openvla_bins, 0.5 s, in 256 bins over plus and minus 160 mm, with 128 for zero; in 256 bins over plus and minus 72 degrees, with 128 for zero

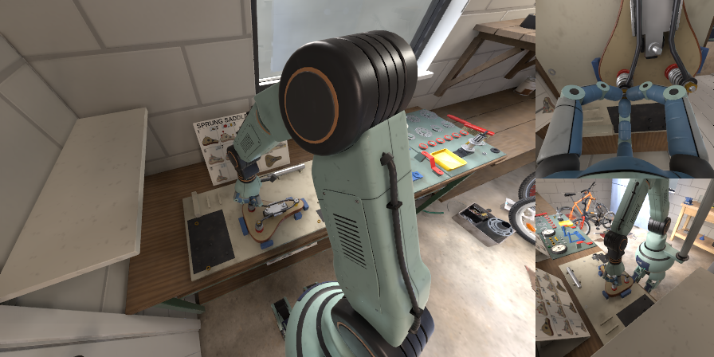R -66 89 698, 0 63 77, -25 75 -61, 7, tips 0 -12 132, 10 6 133, -10 6 133. Base. Head -22 51. Camera 709, 0 -63 -77

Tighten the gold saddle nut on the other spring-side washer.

128 128 128 128 175 186 0 128 131 127 125 126 125 131 127 126 128 128 128 128 128
